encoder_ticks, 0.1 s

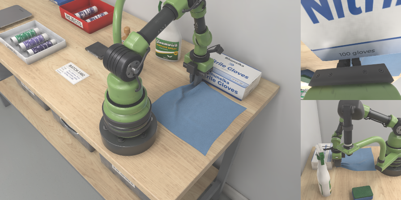R joints -43 62 97 -6 25 -8, 244 231 921, 0 0 -100, 71 -70 0, 8. Camera 52 -552 1590, 2 71 -70, 100 -3 0
1554,2749,3147,1975,2336,1955,8

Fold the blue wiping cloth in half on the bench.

1602,2661,3166,1952,2417,1888,6
